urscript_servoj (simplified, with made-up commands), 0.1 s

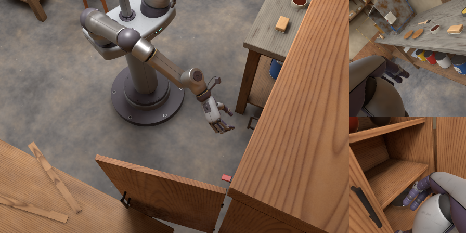R joints -11 62 73 -115 23 165, 813 -40 902, 48 52 -71, 73 -68 0, 48, tips 16 19 137, 25 84 138, 6 84 137, -15 85 134. L joints -42 14 110 139 -107 -41, 251 165 1051, -7 12 -99, 1 -99 -12, 106, tips 17 12 136, 28 -115 137, 5 -116 138, -18 -116 134. Camera 1213 -580 2290, -37 24 -90, 63 78 -5
right: servoj([-0.1962, 1.0745, 1.2720, -2.0015, 0.3939, 2.8829])
right: rq_move(138)
right: set_thumb([0.016, 0.019, 0.137])
right: set_index([0.025, 0.084, 0.138])
right: set_middle([0.006, 0.084, 0.137])
right: set_ring([-0.015, 0.085, 0.134])
left: servoj([-0.7342, 0.2408, 1.9214, 2.4337, -1.8669, -0.7083])
left: rq_move(0)
left: set_thumb([0.017, 0.012, 0.136])
left: set_index([0.028, -0.115, 0.137])
left: set_middle([0.005, -0.116, 0.138])
left: set_ring([-0.018, -0.116, 0.134])

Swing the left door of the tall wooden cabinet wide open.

right: servoj([-0.2046, 1.1042, 1.2216, -1.9720, 0.3902, 2.8583])
right: rq_move(146)
right: set_thumb([0.016, 0.023, 0.137])
right: set_index([0.025, 0.082, 0.138])
right: set_middle([0.005, 0.082, 0.137])
right: set_ring([-0.015, 0.083, 0.134])
left: servoj([-0.7333, 0.2406, 1.9213, 2.4334, -1.8665, -0.7090])
